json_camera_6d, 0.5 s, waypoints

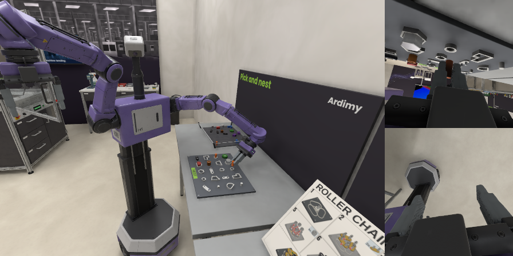R -436 -57 495, -1 92 39, -71 26 -65, 94. L 248 197 1012, -66 75 1, 40 36 -84, 13. Base. Camera 1515, 1 -92 -39
{"right": {"position": [-0.436, -0.057, 0.495], "rotation": [0.704, 0.285, -0.650, -0.710, 0.263, -0.653], "gripper": 0.094}, "left": {"position": [0.248, 0.197, 1.012], "rotation": [0.634, 0.550, 0.544, 0.404, 0.365, -0.839], "gripper": 0.013}, "base": [0.000, 0.000, 0.000]}

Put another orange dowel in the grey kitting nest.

{"right": {"position": [-0.437, -0.056, 0.495], "rotation": [0.704, 0.284, -0.651, -0.710, 0.263, -0.653], "gripper": 0.094}, "left": {"position": [0.248, 0.220, 1.024], "rotation": [0.635, 0.550, 0.543, 0.403, 0.364, -0.840], "gripper": 0.000}, "base": [0.000, 0.000, 0.000]}
